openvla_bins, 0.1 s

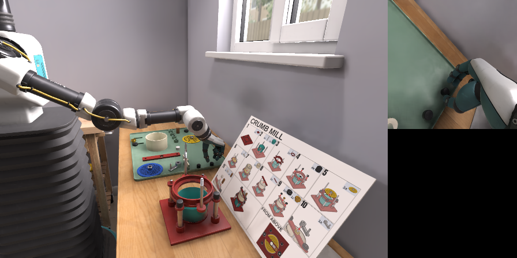R 80 129 915, -1 93 36, 84 -19 51, 27, tips 15 26 124, 24 68 125, 6 68 125, -10 40 66, -21 39 60. Base. Camera 490, 1 -93 -36

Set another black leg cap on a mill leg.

128 132 130 128 128 128 73 128 128 128 128 128 128 128 128 128 128 128 128 128 128 128 128 128 128
